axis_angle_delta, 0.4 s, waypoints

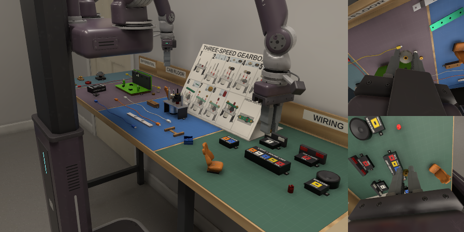R 242 -569 142, 0 0 -100, -99 15 0, 15. L 491 266 140, 2 1 -100, -50 -86 -2, 30. Base. Camera -404 -1040 464, 55 76 -36, 81 -58 1

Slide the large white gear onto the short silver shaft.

right position: 6.9 13.3 0.1; rotation: 0.02 -0.02 1.00 5.9; gripper: 0.0
left position: -7.5 -13.1 -0.1; rotation: 0.01 0.02 -1.00 26.0; gripper: 2.5
base: 0.0 0.0 0.0
